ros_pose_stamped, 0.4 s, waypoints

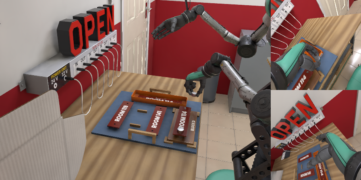R 557 -177 318, 28 87 -39, 86 -42 -31, 96, tips 15 -12 123, 21 106 124, 4 106 125, -13 107 122, -28 104 102. L 363 -14 86, 0 -1 -100, -88 48 -1, 17, tips 15 -30 124, 24 -64 125, 6 -62 124, -10 -40 59, -21 -39 54. Base. Camera 360 1084 633, 23 -86 -45, -96 -26 2
right_pose: {position: {x: 0.5567, y: -0.1767, z: 0.3175}, orientation: {x: -0.749, y: -0.369, z: -0.385, w: 0.394}}
right_gripper: {position: 0.0960}
right_thumb: {thumb_x: 0.0149, thumb_y: -0.0120, thumb_z: 0.1231}
right_index: {index_x: 0.0211, index_y: 0.1056, index_z: 0.1242}
right_middle: {middle_x: 0.0039, middle_y: 0.1063, middle_z: 0.1253}
right_ring: {ring_x: -0.0125, ring_y: 0.1067, ring_z: 0.1216}
right_little: {little_x: -0.0281, little_y: 0.1044, little_z: 0.1022}
left_pose: {position: {x: 0.3628, y: -0.0144, z: 0.0857}, orientation: {x: -0.509, y: 0.861, z: -0.004, w: 0.000}}
left_gripper: {position: 0.0175}
left_thumb: {thumb_x: 0.0154, thumb_y: -0.0302, thumb_z: 0.1239}
left_index: {index_x: 0.0238, index_y: -0.0636, index_z: 0.1249}
left_middle: {middle_x: 0.0061, middle_y: -0.0619, middle_z: 0.1244}
left_ring: {ring_x: -0.0100, ring_y: -0.0399, ring_z: 0.0591}
left_little: {little_x: -0.0210, little_y: -0.0392, little_z: 0.0537}
base: {forward: 0.0000, left: 0.0000, turn_left: 0.000}

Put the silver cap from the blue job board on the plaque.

right_pose: {position: {x: 0.5569, y: -0.1767, z: 0.3175}, orientation: {x: -0.749, y: -0.369, z: -0.385, w: 0.394}}
left_pose: {position: {x: 0.3726, y: 0.0125, z: 0.1064}, orientation: {x: -0.732, y: 0.681, z: -0.001, w: 0.001}}
left_gripper: {position: 0.0027}
left_thumb: {thumb_x: 0.0161, thumb_y: -0.0415, thumb_z: 0.1203}
left_index: {index_x: 0.0228, index_y: -0.0576, index_z: 0.1232}
left_middle: {middle_x: 0.0060, middle_y: -0.0564, middle_z: 0.1224}
left_ring: {ring_x: -0.0099, ring_y: -0.0409, ring_z: 0.0576}
left_little: {little_x: -0.0209, little_y: -0.0402, little_z: 0.0521}
base: {forward: 0.0002, left: 0.0000, turn_left: 0.000}
